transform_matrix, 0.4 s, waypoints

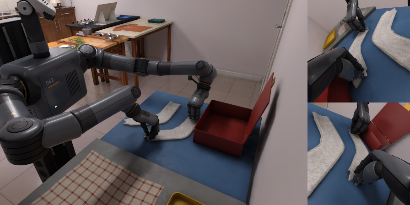R 504 37 18, 2 2 -100, 92 39 2, 0, tips 17 37 125, 24 52 125, 6 50 125, -13 48 121. L 653 225 18, 1 -3 -100, 20 98 -2, 0, tips 16 -37 125, 24 -52 125, 6 -50 126, -13 -48 121. Base. Camera 768 -577 589, -31 79 -53, 93 36 -2
right matrix: -0.392 0.920 0.019 0.504 0.920 0.392 0.016 0.037 0.008 0.024 -1.000 0.018; gripper: 0.000; thumb: 0.017 0.037 0.125; index: 0.024 0.052 0.125; middle: 0.006 0.050 0.125; ring: -0.013 0.048 0.121
left matrix: -0.980 0.199 0.008 0.653 0.199 0.980 -0.027 0.225 -0.013 -0.025 -1.000 0.018; gripper: 0.000; thumb: 0.016 -0.037 0.125; index: 0.024 -0.052 0.125; middle: 0.006 -0.050 0.126; ring: -0.013 -0.048 0.121
base: 0.000 0.000 0.000

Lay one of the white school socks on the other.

right matrix: -0.390 0.921 0.014 0.505 0.921 0.390 0.014 0.036 0.008 0.018 -1.000 0.020; thumb: 0.021 0.071 0.110; index: 0.022 0.034 0.118; middle: 0.006 0.040 0.120
left matrix: -0.980 0.199 0.000 0.654 0.199 0.980 -0.022 0.226 -0.005 -0.021 -1.000 0.019; thumb: 0.021 -0.072 0.110; index: 0.023 -0.032 0.117; middle: 0.006 -0.040 0.120; ring: -0.012 -0.048 0.121
